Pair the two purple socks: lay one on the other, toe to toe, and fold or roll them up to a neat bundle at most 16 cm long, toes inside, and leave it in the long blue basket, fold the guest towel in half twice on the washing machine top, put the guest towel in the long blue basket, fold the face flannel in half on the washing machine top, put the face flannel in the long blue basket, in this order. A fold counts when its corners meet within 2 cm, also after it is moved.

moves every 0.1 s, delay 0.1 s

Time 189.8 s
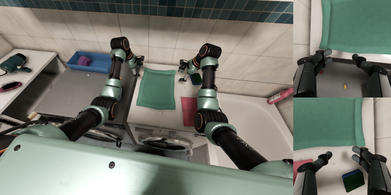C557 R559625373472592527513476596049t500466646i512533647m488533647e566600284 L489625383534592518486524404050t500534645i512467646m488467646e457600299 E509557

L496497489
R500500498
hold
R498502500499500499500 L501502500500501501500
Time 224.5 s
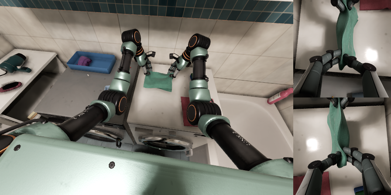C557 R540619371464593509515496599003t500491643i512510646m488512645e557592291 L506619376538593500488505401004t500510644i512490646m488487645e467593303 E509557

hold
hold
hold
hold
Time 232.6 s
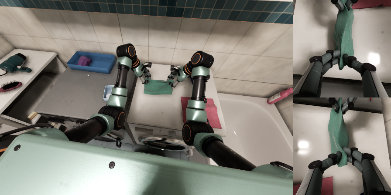C557 R539625361460588524513480597003t500491643i512510646m488513645e554607276 L504627367545590502487508401003t500509643i512490646m488487645e465604293 E509557

R505497524499502493500 L502499524494500509500
R504497521500501494500 L502498522494500508500
R503496507506500498500 L500497513495499506500
R502496490512498503500 L497496502496499503500
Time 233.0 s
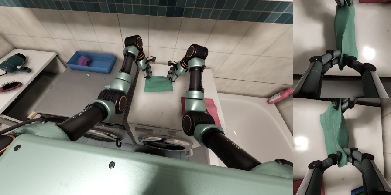C557 R540625371468592523513480597003t500491643i512510646m488513645e554600283 L506628376534594492486497401003t500509644i512490646m488487645e467590305 E509557

R501496479516497507500 L497495495497500501500
R501496478516497508500 L497495494497500501500
R501501482514497506500 L497497495497500501500
R501507488511497504500m500482492 L497499497497500501500
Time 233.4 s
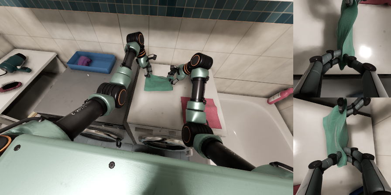C557 R540624366459583539512463592003t500492643i512511647m488513645e554610272 L506626376532594487486491401003t500510644i512491645m488487645e468586308 E509557

R501510491510497503500 L496499498497500501500
R501510492509497503500i500477488 L496498498497499501500
R501506493506498502500 L497498498498499501500
hold
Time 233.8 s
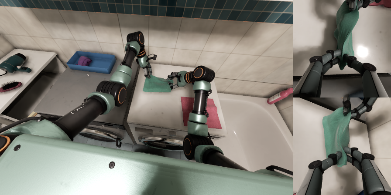C557 R539627363453574549511450586003t500492643i512511647m488512645e556616262 L506626375531593482486486402003t500510644i512491645m488487645e467584309 E509557

hold
Rt500522487
hold
hold
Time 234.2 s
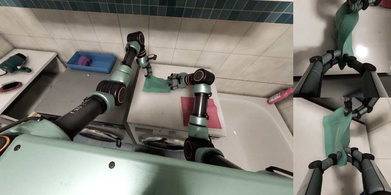C557 R539628362452572550511449585003t500492643i512511647m488512645e556617260 L506626375531593482486485402003t500510644i512491645m488487645e468584309 E509557

R503497510498501497500 L498497504503500500500
R504496523495502495500 L498498509505500500500
R505495530494503494500 L499499512506500500500
R504496530494503495500 L500499512506499500500
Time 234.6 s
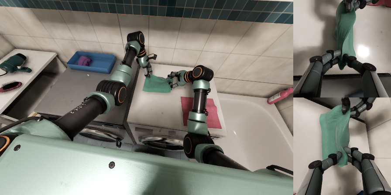C557 R540628368455575548511451587003t500492643i512511647m488512645e556614266 L506626377531594485486489402003t500510644i512491645m488487645e467583310 E509557

R504495530495503495500 L501498511507499499500
R504494529495503494500 L501498510507500499500
R504494529495503494500i500478489 L500498509507500499500
R504495529494503495500 L500498510506500499500
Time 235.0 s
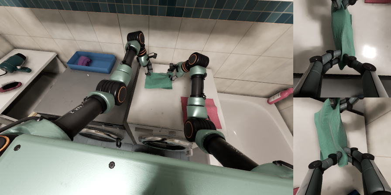C557 R541627380463582543511458590002t500492643i512510647m488513645e556604279 L507627382532594494487498401003t500510644i512490646m488487645e468583309 E509557

R505495530494503495500 L501500510506500500500
R506495527496503494500 L500499510506500500500
R505497510501502496500 L498499506504500500500
R503498492506501497500t500523487 L496499502
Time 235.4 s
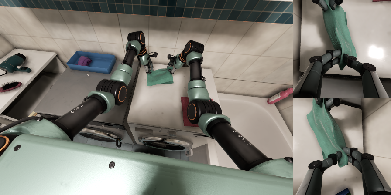C557 R542626392470588537512465593002t500491643i512509646m488513645e557589292 L508627387533594502487507401003t500509644i512489646m488488645e468583309 E509557

R503500483509501498500 L495500499i500521490
R503500483509501498500 L495499498
R502500489506501498500
hold
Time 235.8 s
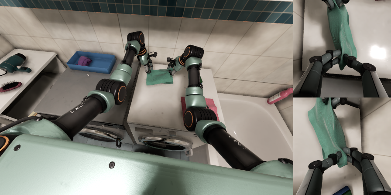C557 R542626389473585546512456589002t500492643i512509646m488513646e554598285 L508627388534594503487508401003t500509643i512489646m488487646e467583310 E509557

R503499499
hold
hold
R506502497 L500500499
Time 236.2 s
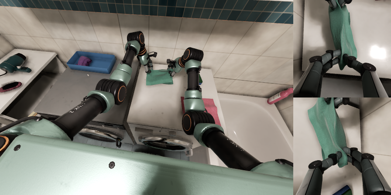C557 R542626388474584548512454588002t500492643i512509646m488513646e554600283 L508627388534594503487508401003t500509643i512489646m488487646e467583309 E509557

R508507498 L503502500501500500500
R509511505 L503506505504500500500
R508513513 L501510510506500500500
R507514517 L500512513508500500500
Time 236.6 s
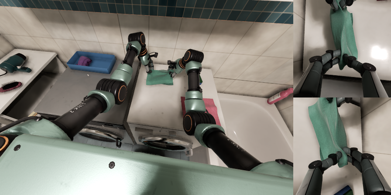C557 R544629389474584548512454588002t500492643i512509646m488513646e555600284 L509628390534594505487511401003t500509643i512489646m488487646e468582310 E509557

R506514517 L499513513509500499500
R506516515 L499516512509500499500
R505517513 L498518512509500499500
R505518512 L498519511509500499500
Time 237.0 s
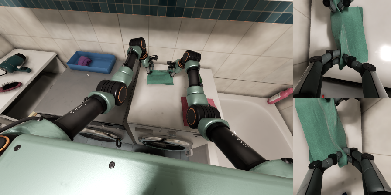C557 R545636396473584547512454588002t500492643i512509646m488513646e558594288 L511634396536592516487522403003t500509643i512489646m488487646e468583309 E509557

R505517510 L498520510509500499500
R505516508 L498520508508499500500
R504513504 L498517505507499500500
R504509501 L498511502
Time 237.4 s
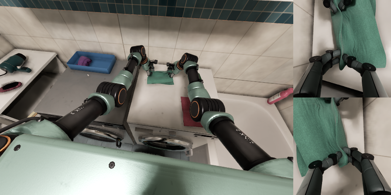C557 R546643401473584547512454588002t500492643i512509646m488513646e560588293 L511643401537589527488534407003t500508643i512489646m488487646e467585308 E509557

hold
hold
hold
hold
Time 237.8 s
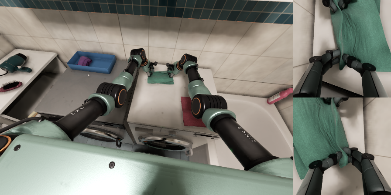C557 R546644403473584548512454588002t500493643i512510646m488513646e561586296 L511644403537588531488537408003t500508643i512489646m488487646e467586309 E509557

hold
R502493492 L496493495497500501500
R502481486 L496482491493500502500
R501475482 L496476487491500502500
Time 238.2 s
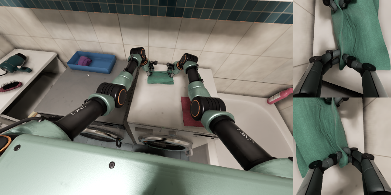C557 R546642400474584548512454588002t500492643i512510646m488513646e560588294 L511642401537589528488534407003t500508643i512489646m488487646e467586308 E509557

R500471480 L496473486490501502500
R499473477 L495475484490500502500
R499477477 L494478484490500502500
R499480477 L495481484490500502500
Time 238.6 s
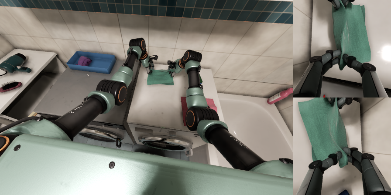C557 R545632392474584548512454588002t500492643i512510647m488513646e557597286 L510633395535592515487521403003t500509643i512489646m488487646e468583309 E509557

R500483478 L495483485491500502500
R502494485498500500500 L497491490
R504506493496500500500 L500499497499500500500
R507514505496500500500 L502507505504500500500
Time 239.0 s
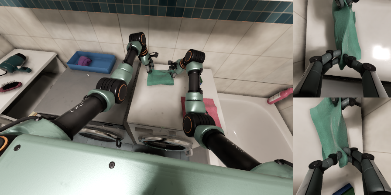C557 R544628386473585546512455589002t500492643i512510647m488513646e555601282 L510628391534594506487512402003t500509643i512490646m488487646e468581310 E509557

R508517514497500500500 L502513512508500499500
R507518516497500500500 L502517514510500499500
R506519513497500500500 L501519513510499499500
R506519510497500500500 L501521511510499499500
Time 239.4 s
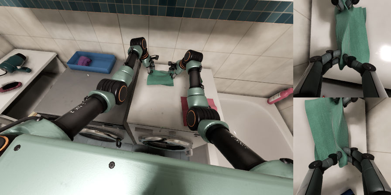C557 R546636391473587542512460591002t500492643i512510647m488513646e558597286 L512634396536592517487523403003t500509643i512489646m488487646e468582309 E509557

R505518507498500500500 L500521509509500499500
R505518505498500500500 L500520507508500499500
R504517502 L499519505507500500500
R503510500 L498513502
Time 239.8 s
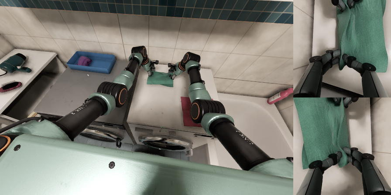C557 R547644395472588539512463592002t500492643i512510647m488513646e560590292 L513643401537589528488534407003t500508643i512489646m488487646e468585308 E509557

R503506498
R503505498499500499500
R503505498
hold
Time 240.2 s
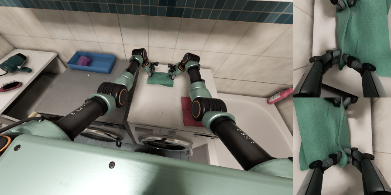C557 R547644396472588539513463592002t500492643i512511647m488513646e561589294 L513645402537588530487537408003t500508643i512489646m488486646e468585309 E509557

hold
R501492493502500499500 L495491493496500501500
R499479489506500499500 L493479487491500502500
R497471487508500498500 L491472484489500502500
